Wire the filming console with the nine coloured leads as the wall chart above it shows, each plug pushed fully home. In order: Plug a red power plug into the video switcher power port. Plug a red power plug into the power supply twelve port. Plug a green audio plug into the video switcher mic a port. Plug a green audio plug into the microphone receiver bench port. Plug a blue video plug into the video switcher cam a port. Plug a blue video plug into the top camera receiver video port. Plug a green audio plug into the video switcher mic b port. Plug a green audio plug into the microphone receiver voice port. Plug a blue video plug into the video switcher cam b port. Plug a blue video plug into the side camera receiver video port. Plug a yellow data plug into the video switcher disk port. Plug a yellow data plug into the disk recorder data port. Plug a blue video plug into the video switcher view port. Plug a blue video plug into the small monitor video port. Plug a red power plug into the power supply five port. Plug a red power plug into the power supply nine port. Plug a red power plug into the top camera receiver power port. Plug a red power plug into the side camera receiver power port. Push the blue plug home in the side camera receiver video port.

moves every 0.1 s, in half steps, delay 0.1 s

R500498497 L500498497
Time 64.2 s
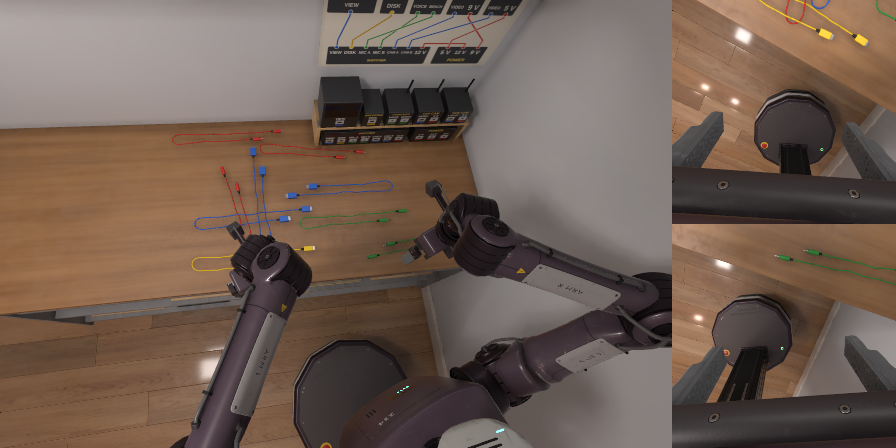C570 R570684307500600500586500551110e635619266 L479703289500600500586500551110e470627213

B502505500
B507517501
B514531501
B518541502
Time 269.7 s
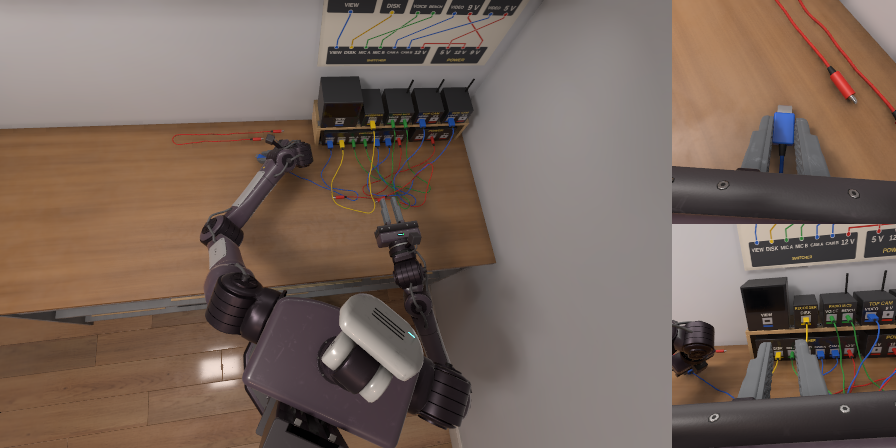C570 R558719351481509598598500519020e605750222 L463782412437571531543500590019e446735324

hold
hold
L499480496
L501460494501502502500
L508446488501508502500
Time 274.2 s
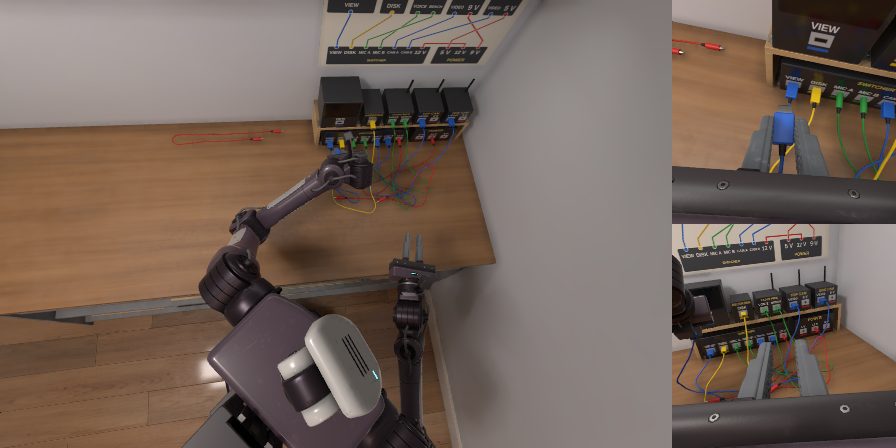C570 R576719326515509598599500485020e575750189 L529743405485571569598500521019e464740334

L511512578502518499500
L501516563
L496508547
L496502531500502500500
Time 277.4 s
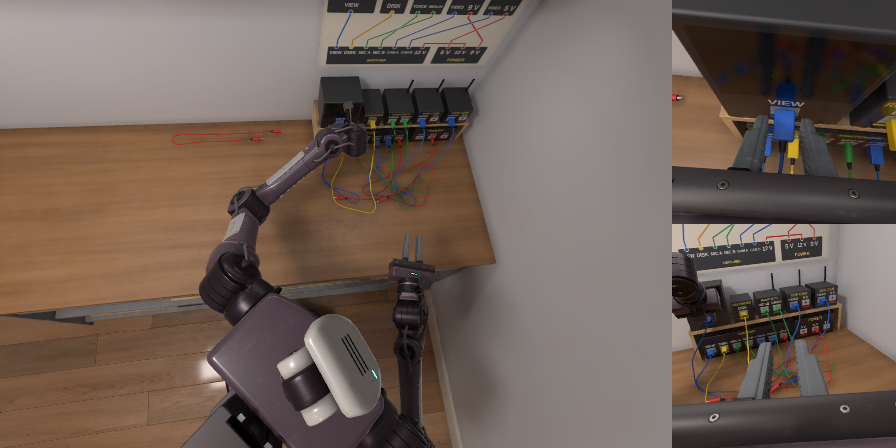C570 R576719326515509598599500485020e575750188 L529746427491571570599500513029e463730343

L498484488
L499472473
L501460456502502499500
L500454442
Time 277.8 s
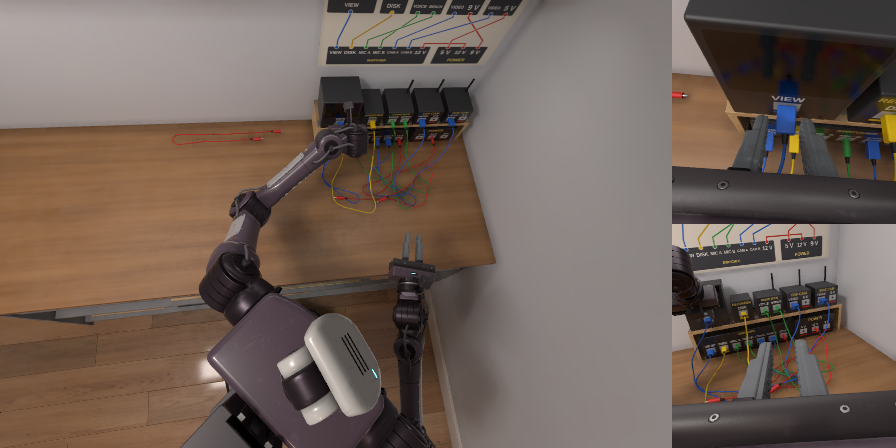C570 R576719326515509598599499485020e575750188 L529741422492570571599500512029e464733340

L489460422e523536464
L477470406e517548448
L460490404
L446510410
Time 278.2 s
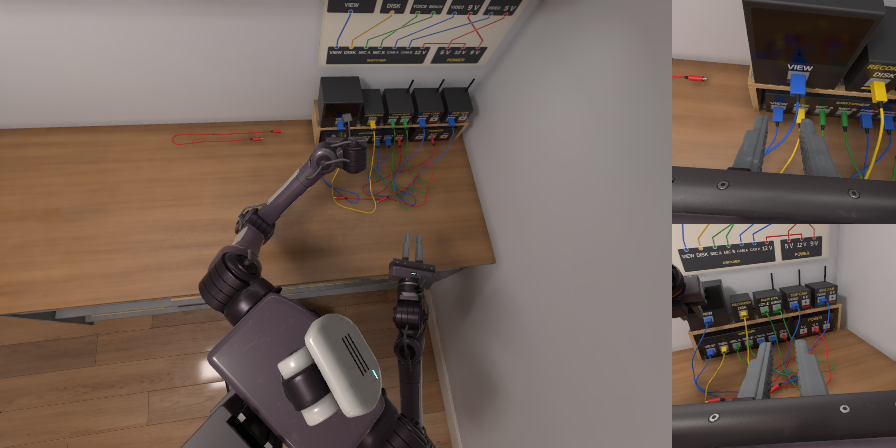C570 R576719326515509598599500485020e575750188 L525735403492570571599499512029e465744329

L433532428
L423550451
L420560477498506501500
L423560497498514501500
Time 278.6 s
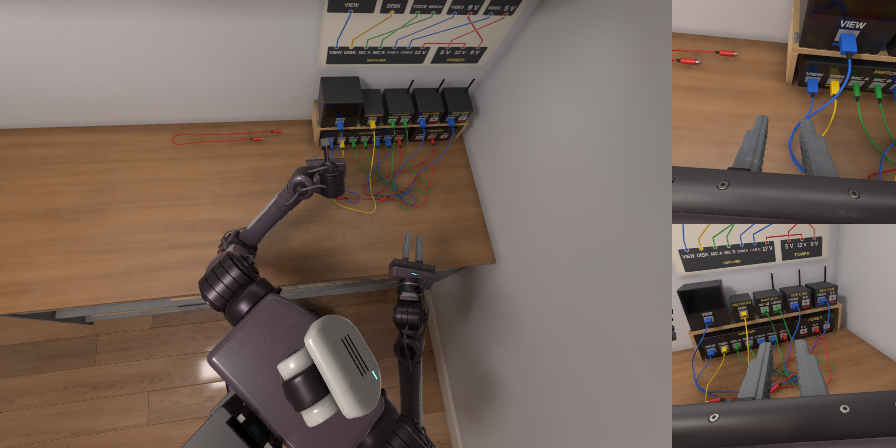C570 R576719326515508598599500485020e575750189 L509745392493570571600499510029e449751315

L433550515500524500500
L443538528500532500500
L451530539500536500500e468498472
L459524548500536500500e478492495
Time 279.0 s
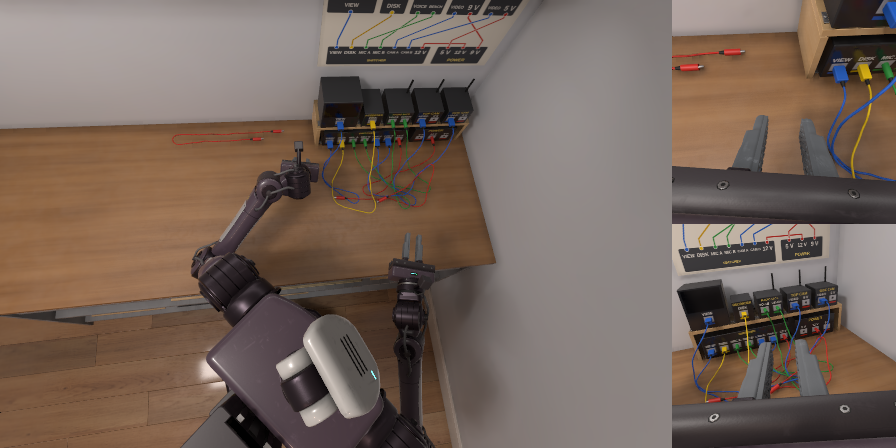C570 R576719326515508598599499485020e575750189 L496754398509570570599499487029e436751305

L464518554501536502500
L466514557500536500500
L465510559500538500500
L469508558500538500500
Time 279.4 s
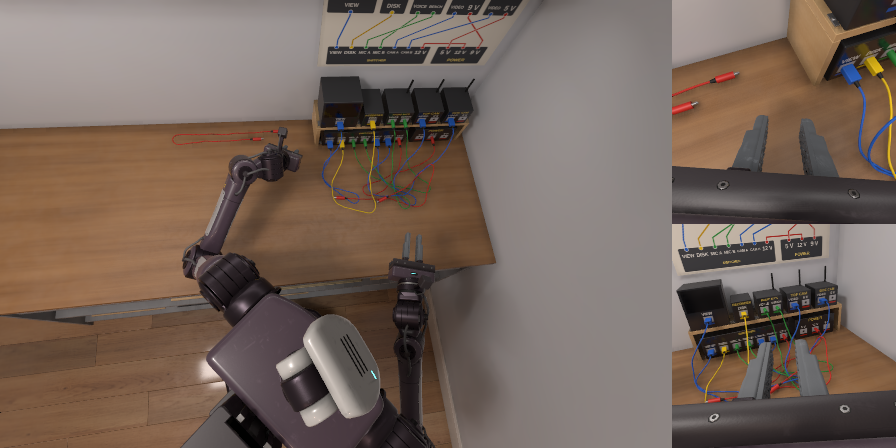C570 R576719326515509598599499485020e575750189 L488758411528571565592500460029e432747309

L469508558500536500500
L468508556500536500500
L466508557500536500500
L466510557500536500500
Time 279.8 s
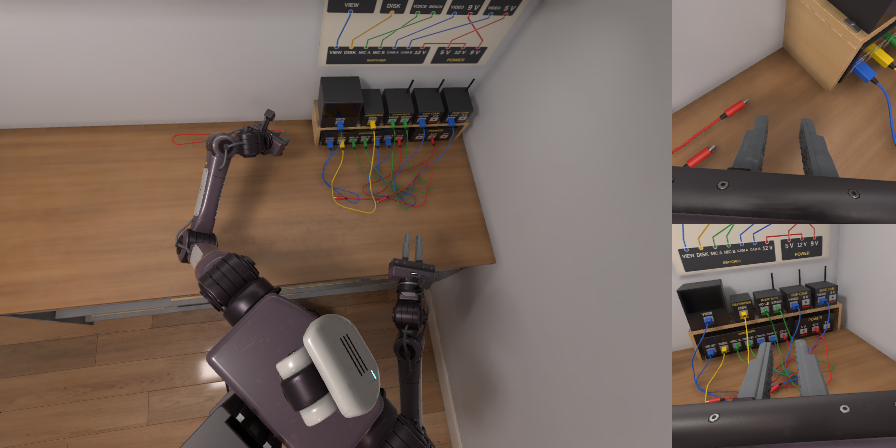C570 R576719326515509598599499485020e575750189 L481761424545571554577500436029e428739321

L469512558500536500500
L471516554500536500500
L478524546500532500500
L483530536501526502500
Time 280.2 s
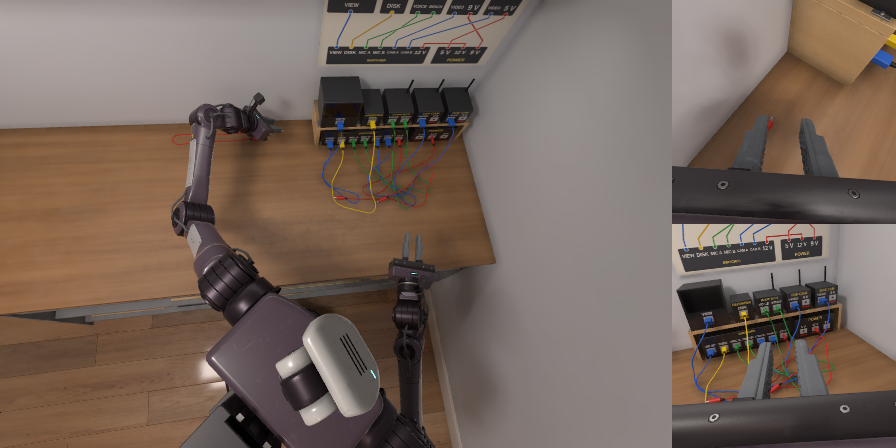C570 R576719326515509598599499485020e575750188 L475765437559571540557499418029e429725336

L493532521501518502500
L501530507500510500500
L504520499
hold
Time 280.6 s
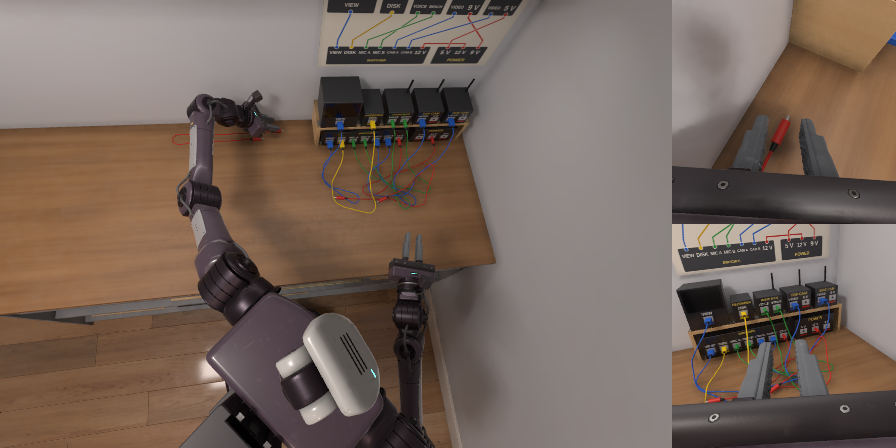C570 R576719326515509598599500485020e575750188 L474772440562570534548499413029e433719343

hold
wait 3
L502498496
hold
hold
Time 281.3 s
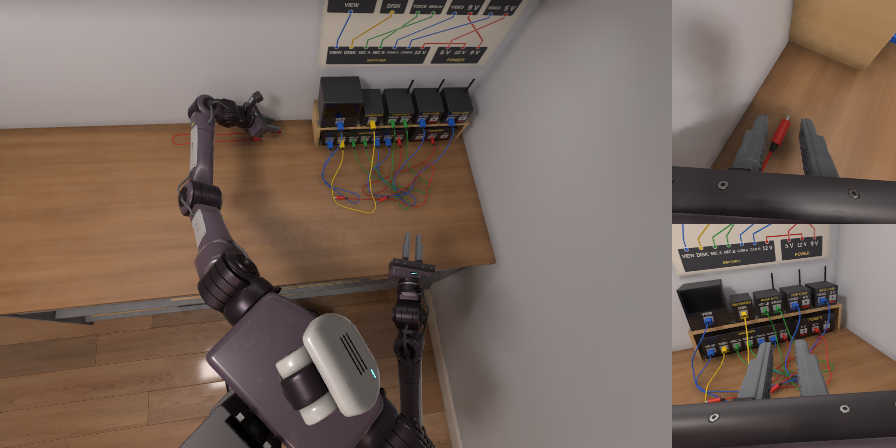C570 R576719326515509598599499485020e575750188 L474772440562571534549499413029e433719343

hold
L506516501501502502500
L509534505501504502500
L508536507
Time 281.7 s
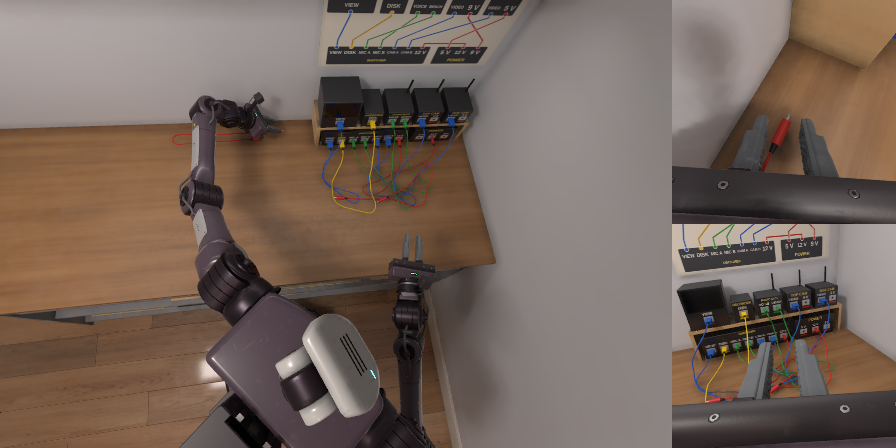C570 R576719326515509598599499485020e575750188 L475776441562571533547500412029e436719345

L504530502502502499500
L502520499
L500510497
L499504496
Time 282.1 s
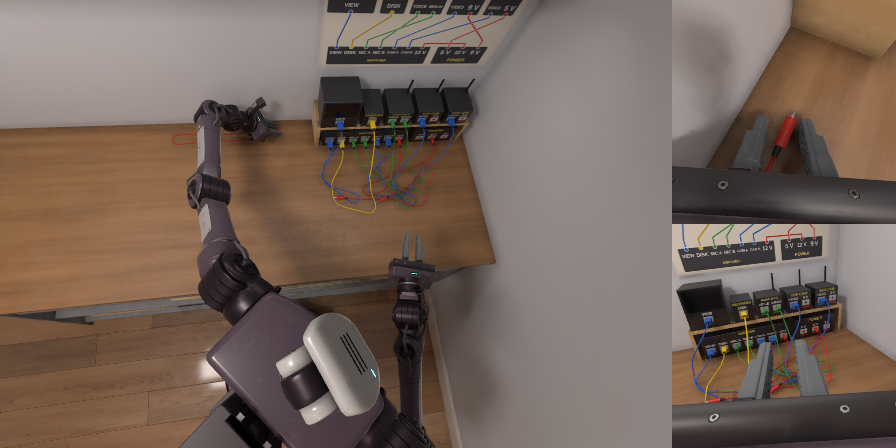C570 R576719326515509598599499485020e575750188 L476781442563570533546500411029e439717347

hold
hold
L502496496500500500471
hold
hold
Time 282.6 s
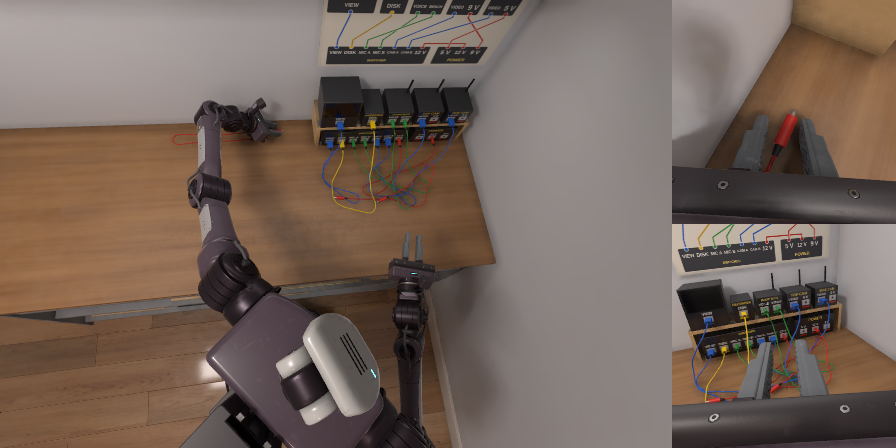C570 R576719326515509598599499485020e575750188 L476782442563570533547500411029e439717347

L499496496
hold
hold
hold
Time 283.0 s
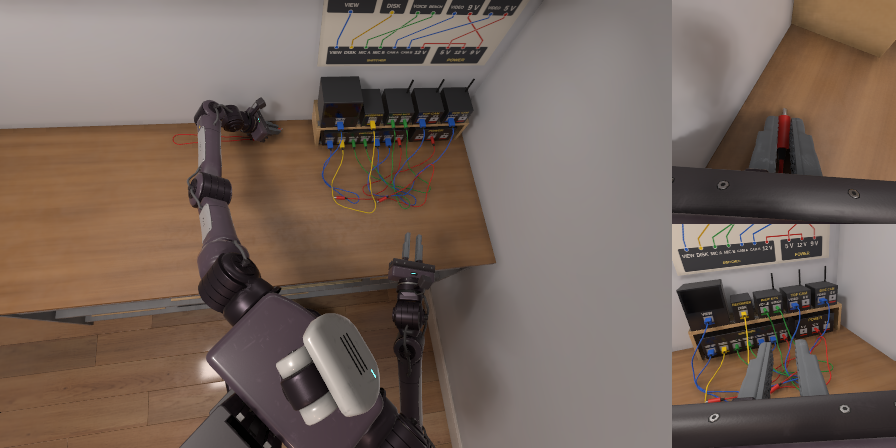C570 R576719326515509598599499485020e575750188 L476782442563570533547500411011e439716347

hold
hold
hold
L501496494
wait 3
L498476494501498502500
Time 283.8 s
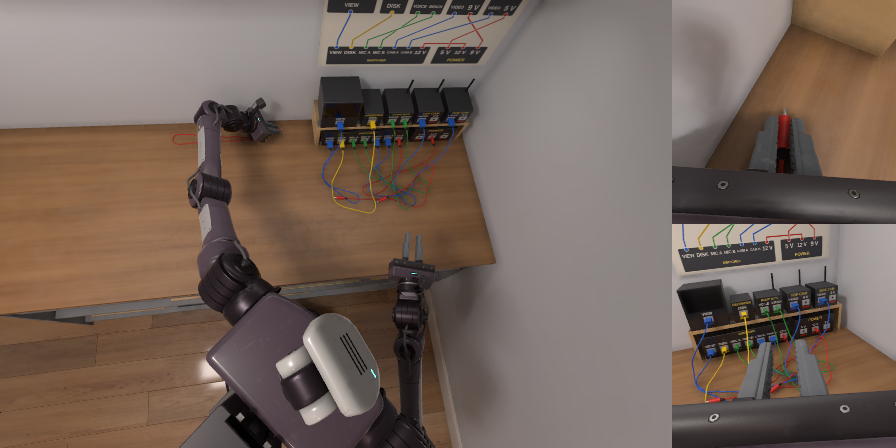C570 R576719326515509598599499485020e575750188 L476782442563570533547500411011e439717347

L498454491501496502500
L505446481500492500500e477536467
L518446471500488497500
L530458454500484500500
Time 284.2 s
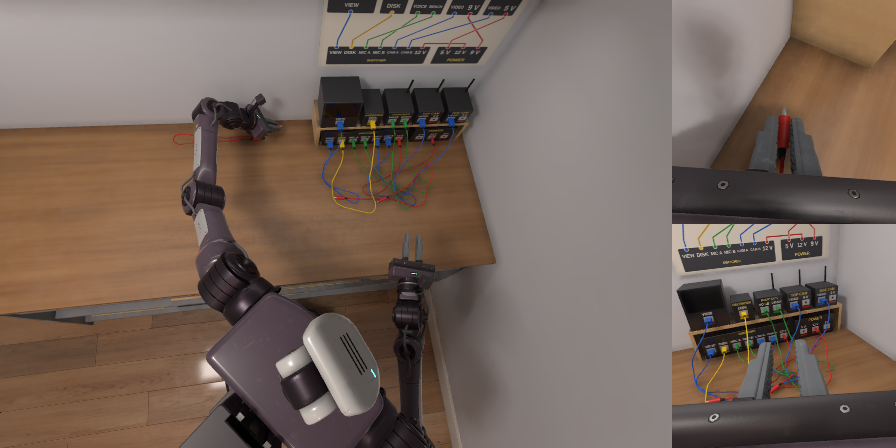C570 R575719326515509598599499485020e575750188 L477773440561571536551500414011e433725339

L538470439500482500500
L545480428502482499500
L550486422502482499500
L552488418500480500500
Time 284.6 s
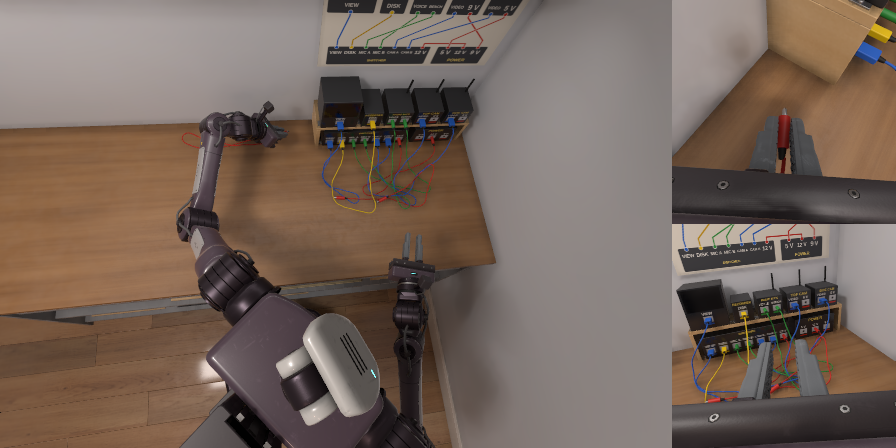C570 R576719326515509598599499485020e575750188 L485767426555571545562501422011e430738324

L555488418500480500500e515550435
L557486421502480499500
L563484425502480499500
L568482431500478500500
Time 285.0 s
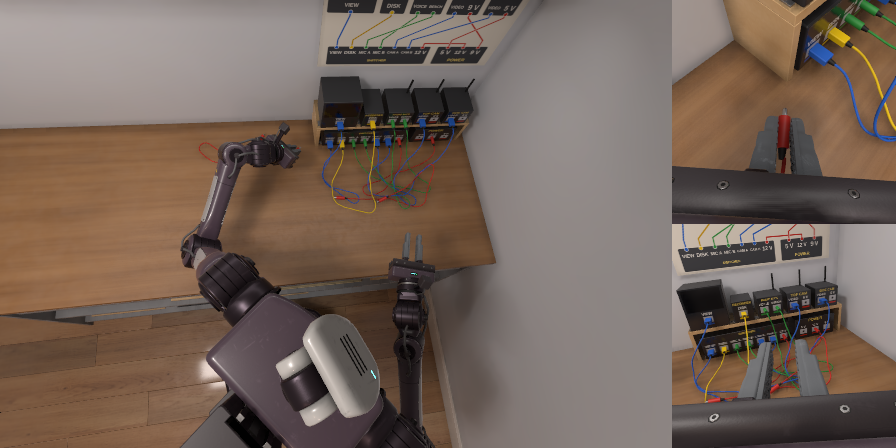C570 R576719326515508598599500485020e575750189 L497765409547570553574501433011e433747310

L571478438499478498500
L573476444500480500500
L574474452500482500500e545518492
L567476459500484500500e540514499
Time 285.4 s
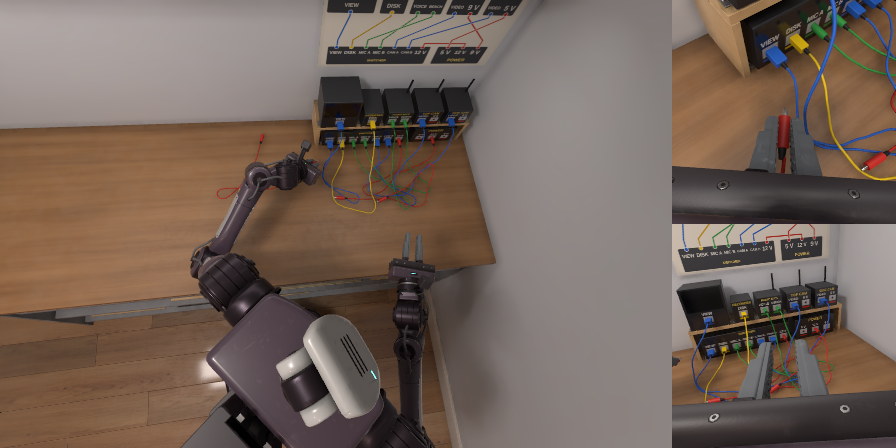C570 R576719326515509598599499485020e575750189 L513760396538571560584501446011e441752306

L555480469500486500500
L535486480502490499500
L515492490
L502496496
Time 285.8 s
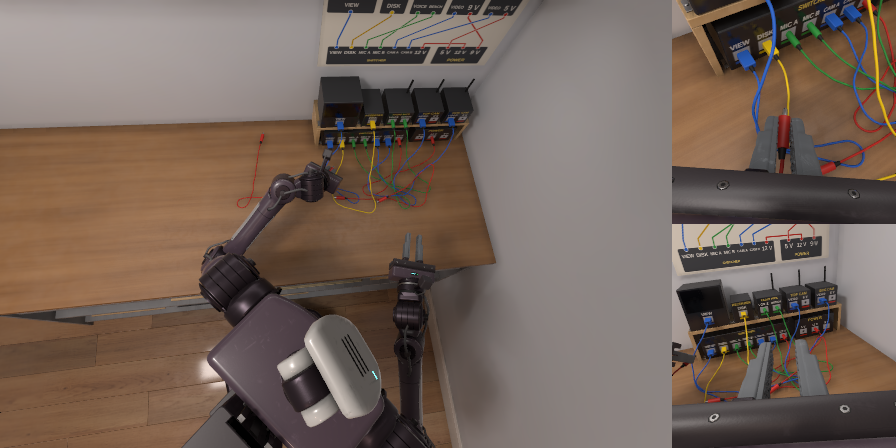C570 R576719326515509598599500485020e575750189 L524757391532570563589501454011e443752308

hold
hold
hold
hold
L498500501
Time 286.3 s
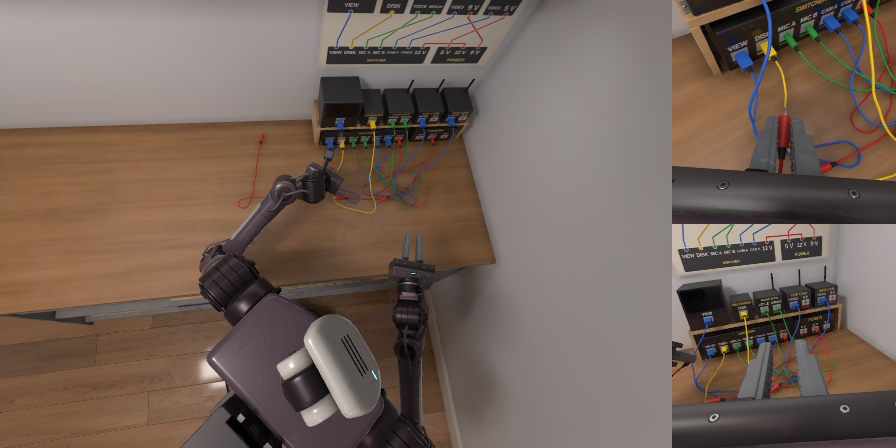C570 R576719326515509598599500485020e575750189 L524757391533570563589500454011e443752308

hold
hold
hold
B502498500
B509492500
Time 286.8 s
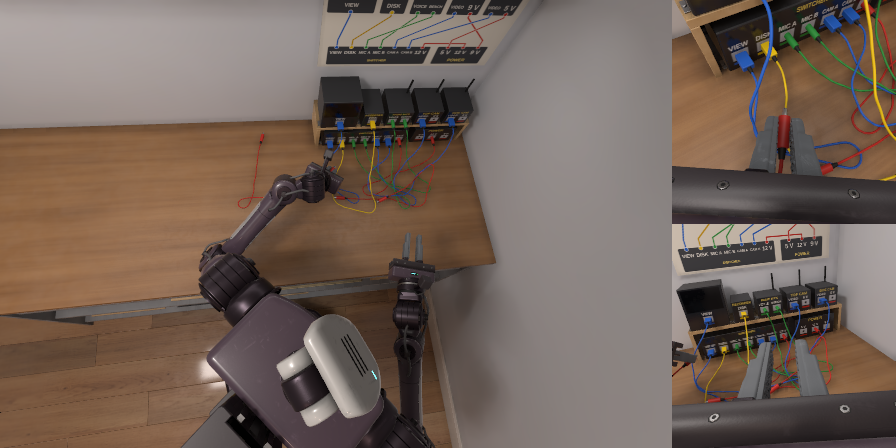C570 R576719326515509598599499485020e576750189 L524757391533570563589500454011e443752308

B520483500
B531475500
B539468500
B544464499
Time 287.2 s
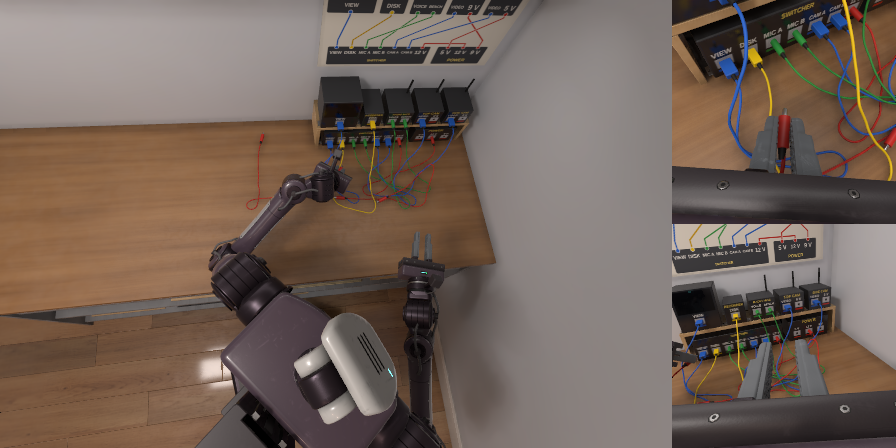C570 R588719327515508598599499485020e592750191 L536757393533570563589500454011e459752311

B545462499
B544463500
B539467500
B533473499
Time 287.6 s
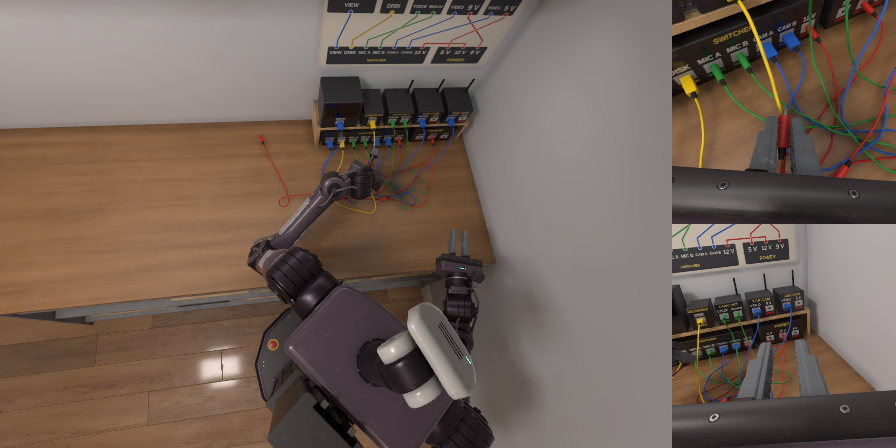C570 R615719331515509598599500485020e616750194 L563757396532570563589501454011e484752314

B524480499
B514489500
hold
hold
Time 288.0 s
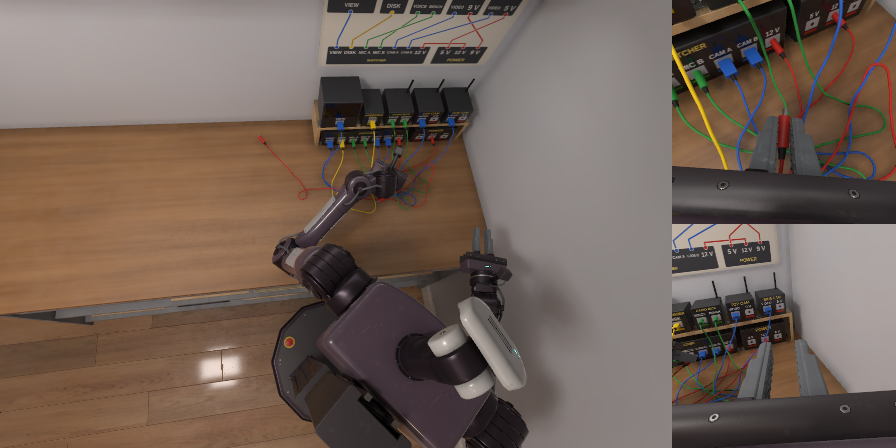C570 R627719332515508598599500485020e625750195 L575757397532570563589501454011e493752315

hold
hold
hold
hold
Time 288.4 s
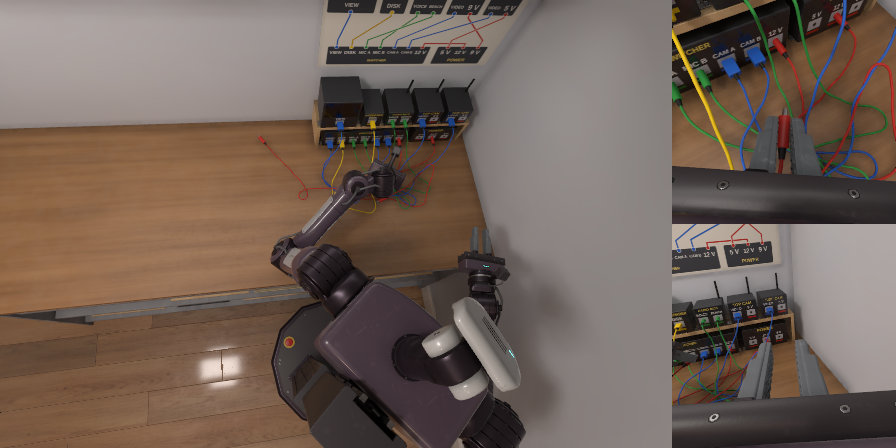C570 R625719332516509598599499484020e625750195 L574757398533570563589500454011e493752315

hold
L498498497500500500500
hold
hold
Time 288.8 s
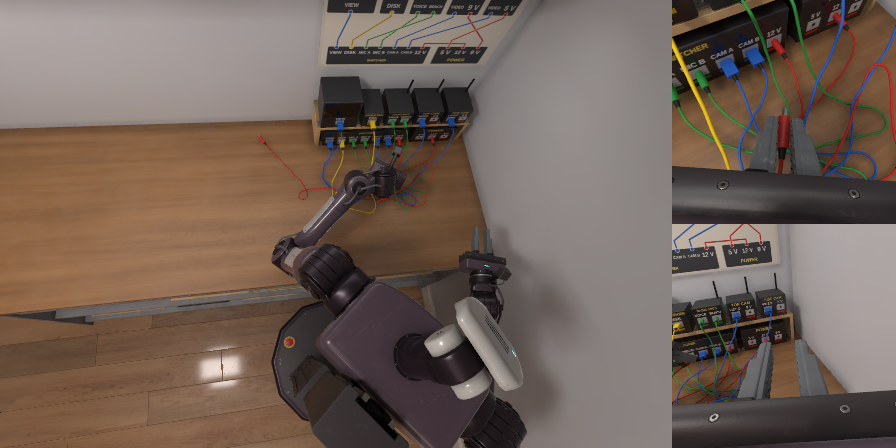C570 R625719332516508598599500484020e625750195 L574757397533570563589500454011e493752315

L518484501500494500500
L538472506499486498500
L560488511499478498500
L574512516500474500500
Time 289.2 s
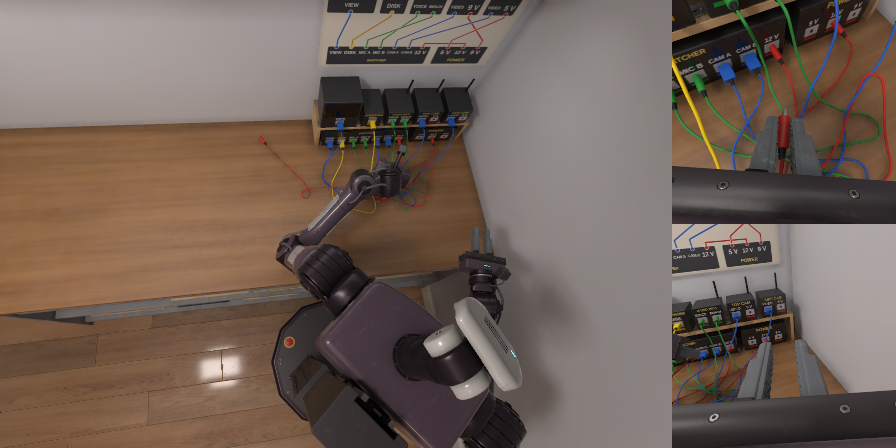C570 R626719332516509598599500484020e625750195 L580754399529571565592499460011e498750323

L576524524500470500500
L576528531500468500500
L569528542500468500500
L560528557502468499500
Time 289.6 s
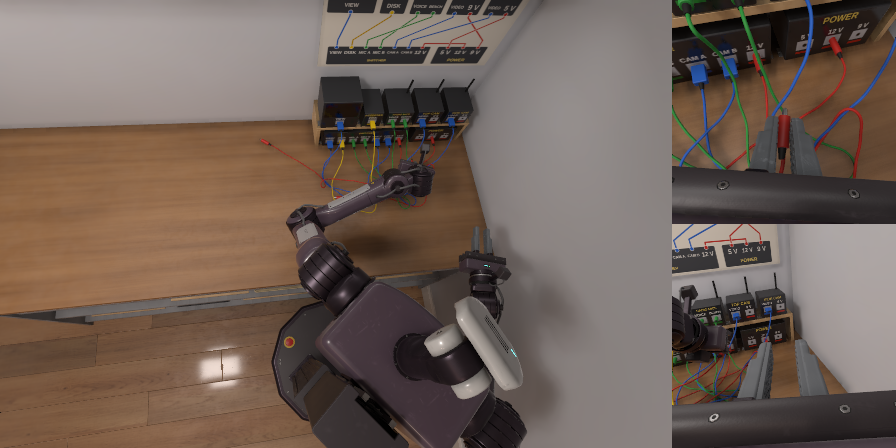C570 R626719332516509598599500484020e625750195 L597760405512571570599500483011e509738342

L548534567502468499500
L536540571500470500500
L532544566499476498500
L530544558500484497500
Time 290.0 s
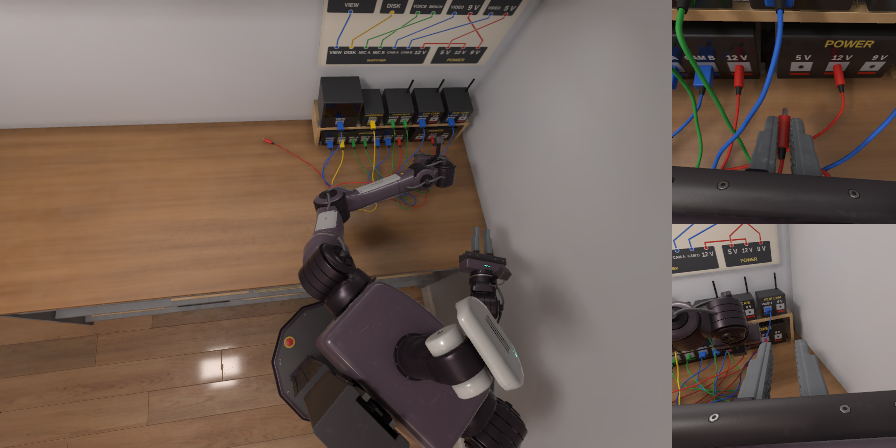C570 R626719332516509598599500484020e625750195 L606768421495571570600501507011e527730348

L520534548502492499500
L510520538
L503508526
L498502514
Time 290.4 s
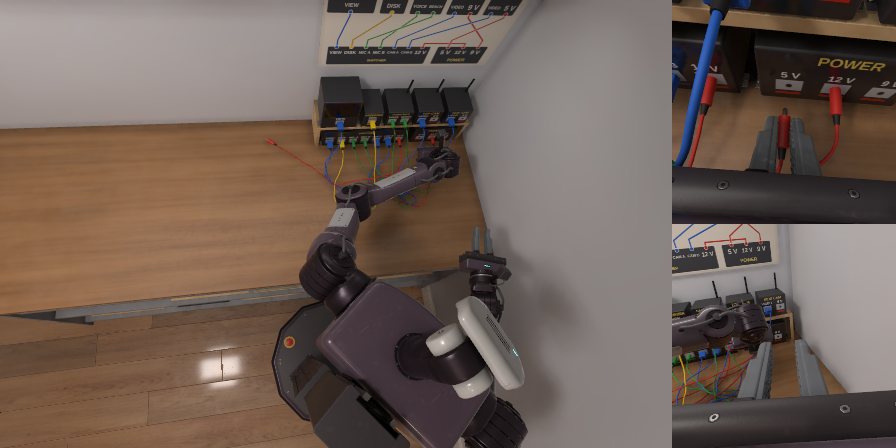C570 R626719332516509598599500484020e625750195 L610775431491571570599501513011e536725349

L499498506
hold
hold
L499500498
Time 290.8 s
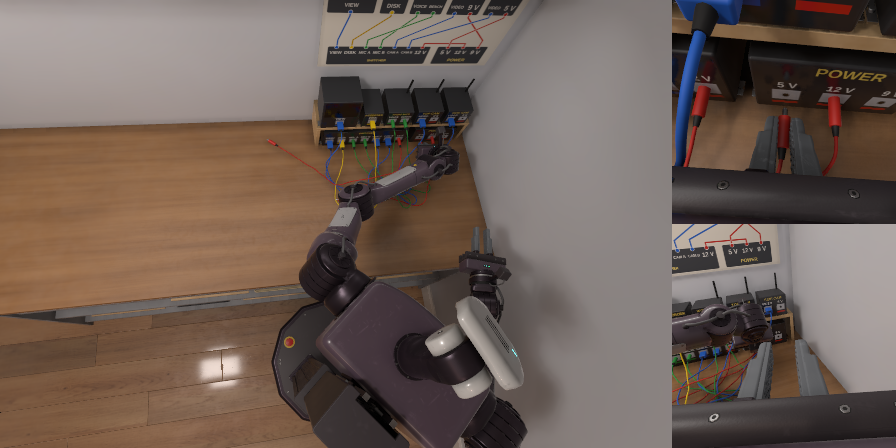C570 R626719332516509598599500484020e625750195 L610775432491571570599500512011e537725349

hold
hold
hold
hold
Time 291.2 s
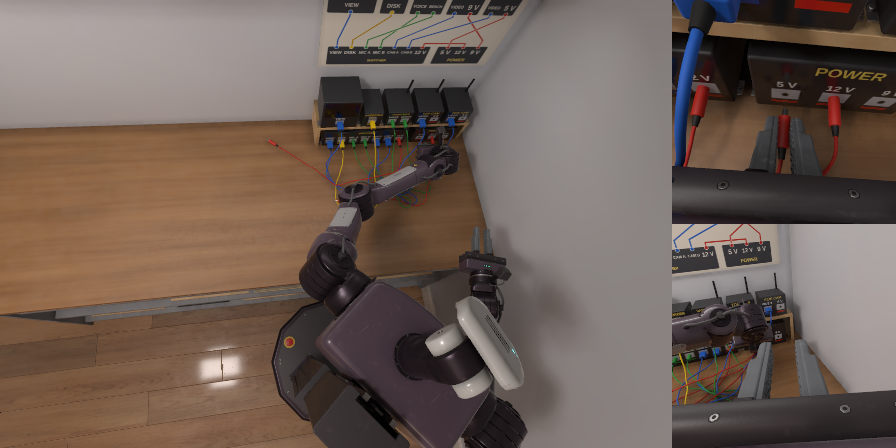C570 R626719332516509598599500484020e625750195 L610775433491571570599500512011e537725349

hold
hold
hold
hold
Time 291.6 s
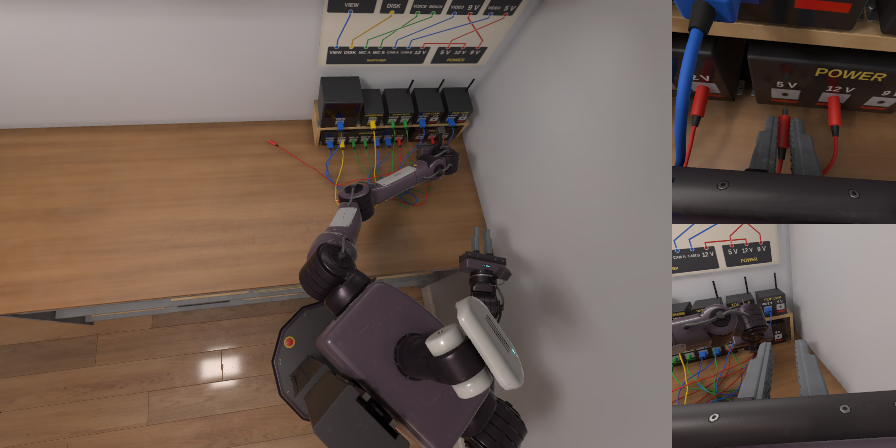C570 R626719332516509598599500484020e625750195 L610775433491571570599500512011e537725349

hold
hold
hold
hold
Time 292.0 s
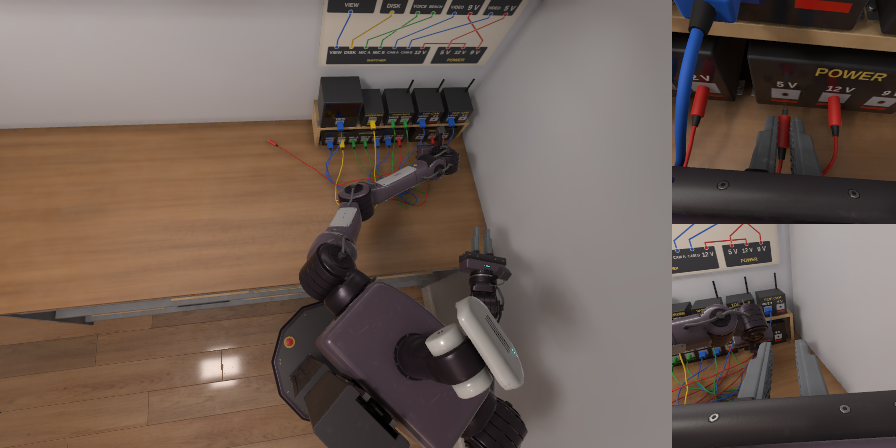C570 R626719332516509598599500484020e625750195 L610775433491571570599500512011e537725349

hold
hold
hold
hold
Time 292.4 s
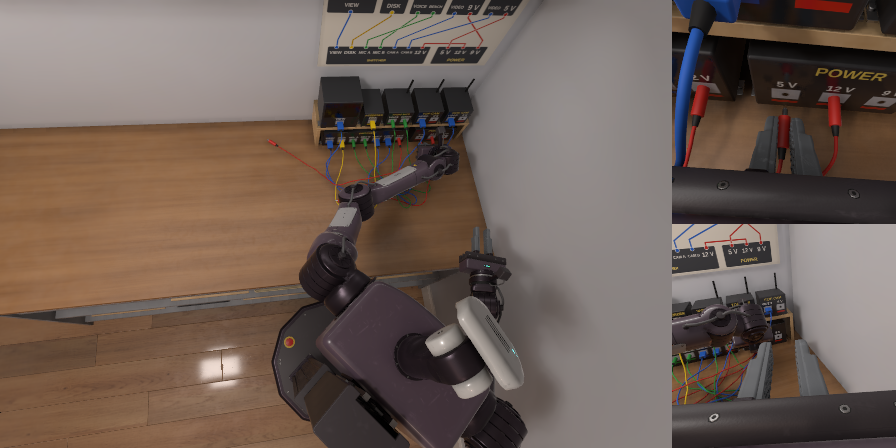C570 R626719332516509598599500484020e625750195 L610775433491571570599500512011e537725349

hold
L496496508
L495496517
L497498515
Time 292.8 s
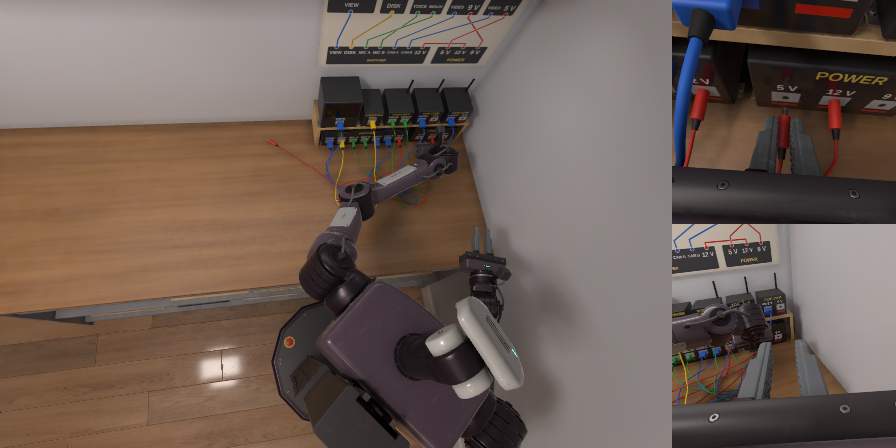C570 R626719332516509598599500484020e625750195 L610775435491571570599500512011e538724349

L496498511
L497496512
L495496517
L496498521
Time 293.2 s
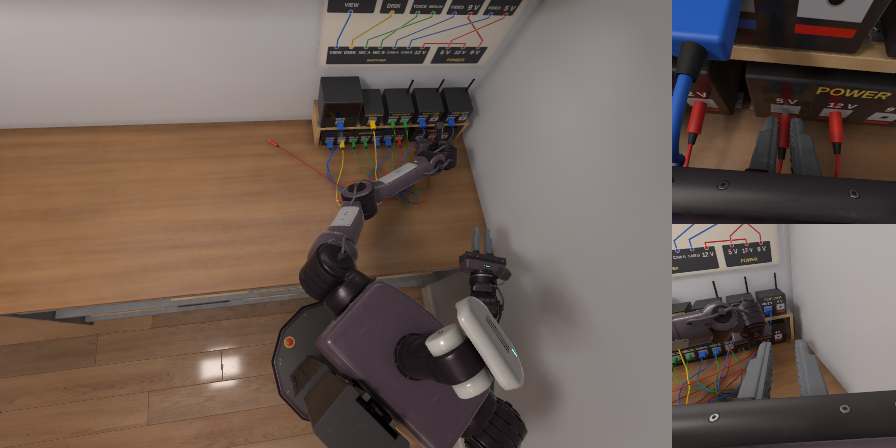C570 R626719332516508598599500484020e625750195 L609775437491571570599501512011e540722349

L496500527
L496500524
hold
L498498504
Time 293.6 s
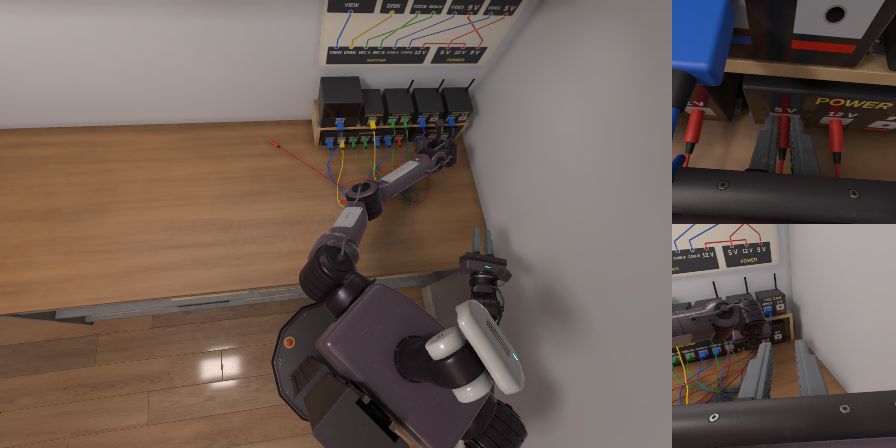C570 R626719331516508598599500484020e625750195 L609775439491571569599501512011e542721349

L498498494
hold
L498498494
hold
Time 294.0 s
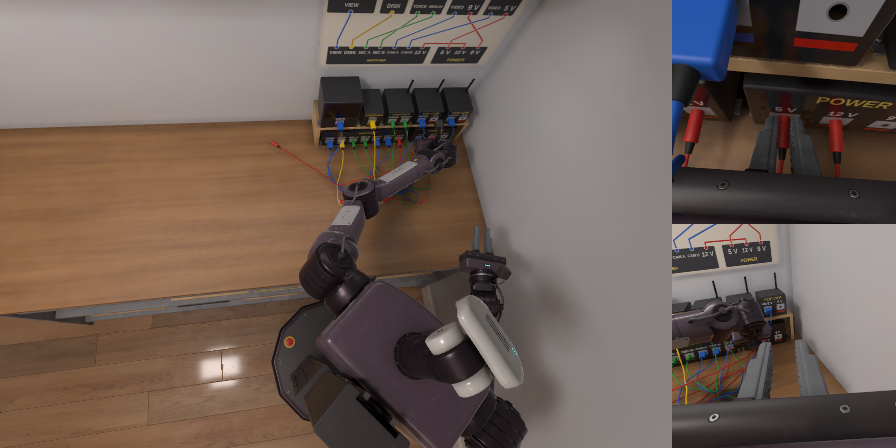C570 R626719332516509598599500484020e625750195 L609775439491571570599500512011e540722349

hold
hold
hold
hold
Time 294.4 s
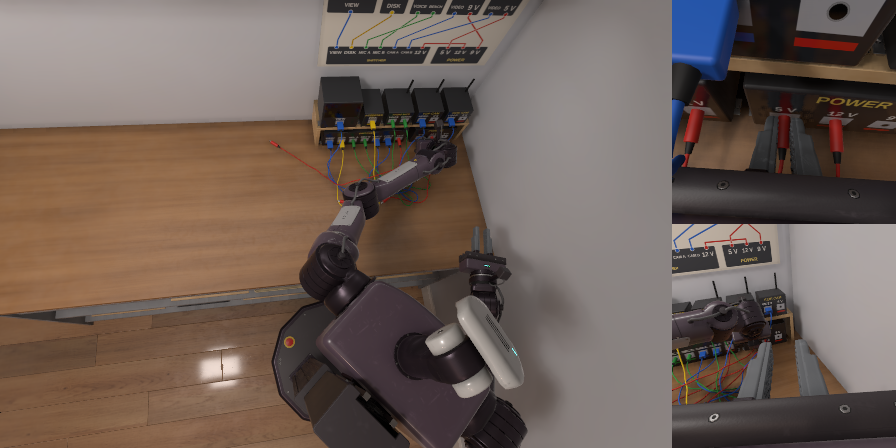C570 R626719332516509598599500484020e625750195 L609775439491570570599500512011e540722349

hold
hold
L498496494500500500510
hold
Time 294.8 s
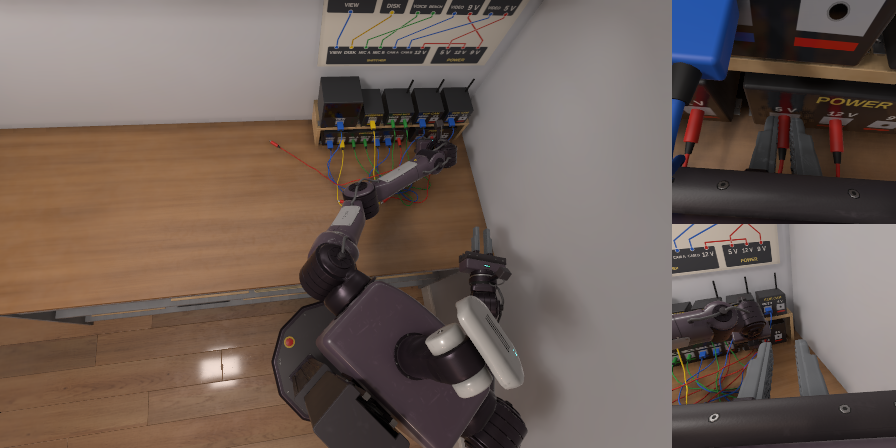C570 R626719332516509598599500484020e625750195 L609775439492570571599500512011e540722349

hold
hold
hold
hold
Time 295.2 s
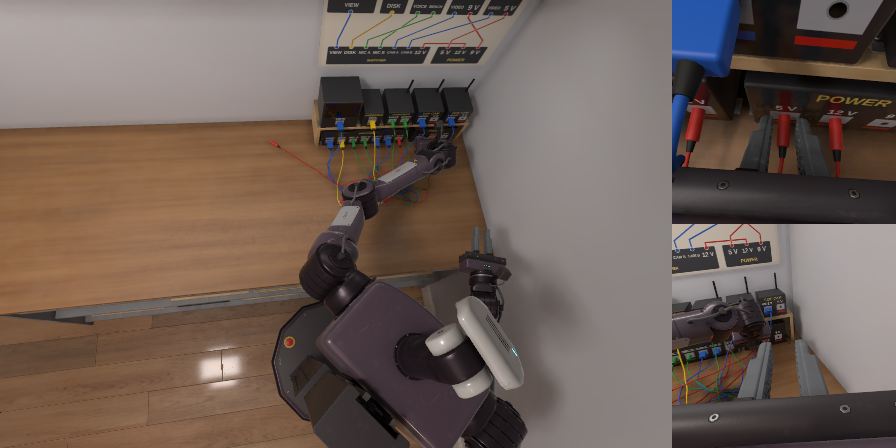C570 R626719332516508598599500484020e625750195 L609775438492570571599500512021e539722349

L498494494
L498480484
L496468470500498497500e479504506
L499458457502498493500
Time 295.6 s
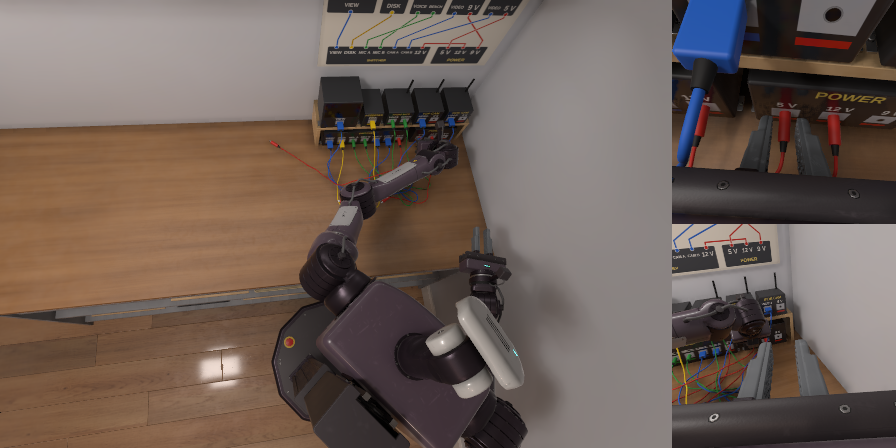C570 R626719332516509598599500484020e625750195 L609771435492570571599499513021e536723350

L503452446507500487500
L503454439511502476500
L499458432512506470500
L495462423512512470500
